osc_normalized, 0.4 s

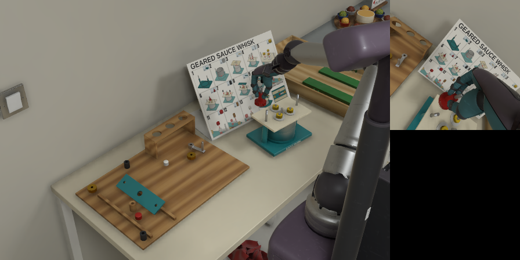R 562 -315 214, 0 0 -100, 100 -3 0, 9, tips 15 34 124, 24 56 125, 6 59 126, -10 43 56, -22 42 51. Base. Camera -365 906 1248, 57 -55 -62, -70 -71 -1

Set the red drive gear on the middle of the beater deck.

[-0.197, -0.369, -0.073, 0.005, -0.002, -0.113, 1.00, 0.000, 0.000, 0.000, 0.000, 0.000, 0.000, 0.000, 0.000, 0.000, 0.000, 0.000, 0.000, 0.000, 0.000, 0.000, 0.000, 0.000, 0.000]
